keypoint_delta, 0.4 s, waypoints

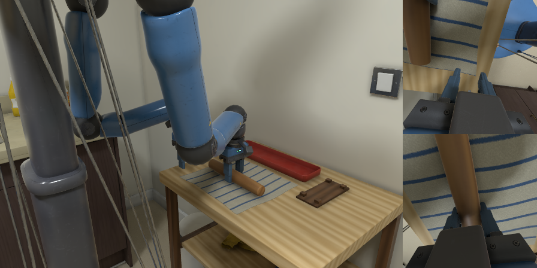R 101 536 1010, -1 100 -1, 81 1 59, 40. L -61 496 1048, 0 100 0, -81 0 -58, 39. Base. Camera 559, -1 35 94, 100 2 0

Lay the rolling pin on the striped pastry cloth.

R499506500505499505495499498 L500500500 B500500500
